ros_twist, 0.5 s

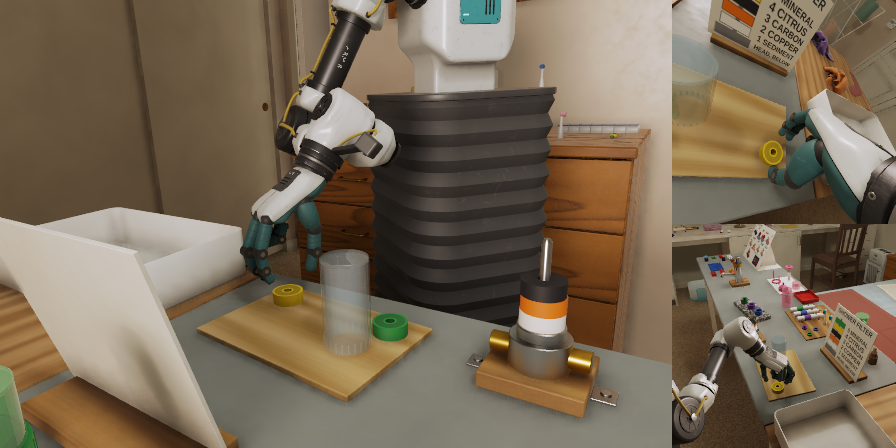R 318 -441 56, 0 0 -100, 25 -97 0, 52, tips 15 13 124, 24 80 125, 7 80 125, -10 40 66, -21 39 60. Camera 964 -538 296, -93 24 -27, 26 96 -5

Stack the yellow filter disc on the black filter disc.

twist: {linear: {x: 0.004, y: -0.003, z: -0.019}, angular: {x: 0.00, y: 0.00, z: 0.00}}
gripper: {position: 0.052}
thumb: {thumb_x: 0.000, thumb_y: 0.000, thumb_z: 0.000}
index: {index_x: 0.000, index_y: 0.000, index_z: 0.000}
middle: {middle_x: 0.000, middle_y: 0.000, middle_z: 0.000}
ring: {ring_x: 0.000, ring_y: 0.000, ring_z: 0.000}
little: {little_x: 0.000, little_y: 0.000, little_z: 0.000}
